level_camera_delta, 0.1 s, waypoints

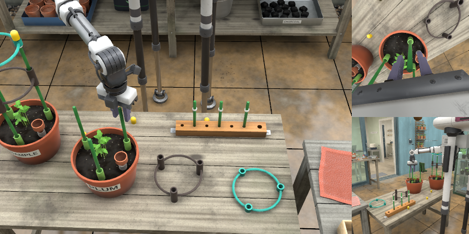R -196 918 795, 0 100 0, 90 0 -44, 32. Base. Camera 1218, -2 76 65, 100 3 0

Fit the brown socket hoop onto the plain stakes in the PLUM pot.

R500494500500501500500 B500500500
